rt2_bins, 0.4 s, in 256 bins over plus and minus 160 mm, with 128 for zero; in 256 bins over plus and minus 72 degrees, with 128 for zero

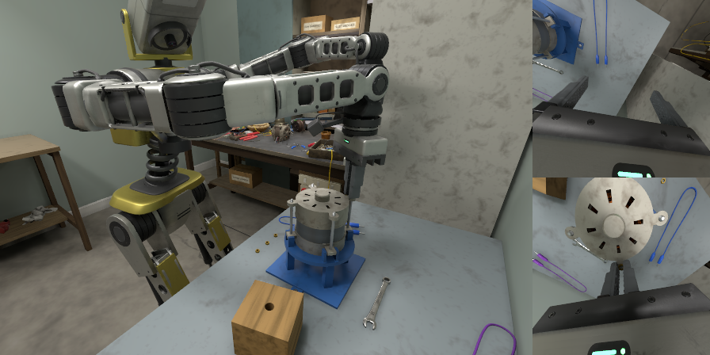R 537 -29 189, 0 0 -100, -62 78 0, 9. L 517 194 259, 0 0 -100, 0 100 0, 110. Base. Camera 592 -540 426, -41 83 -39, 90 43 -2

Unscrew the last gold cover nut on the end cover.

0 128 128 128 128 128 116 211 128 128 128 128 128 128 0 128 128 128
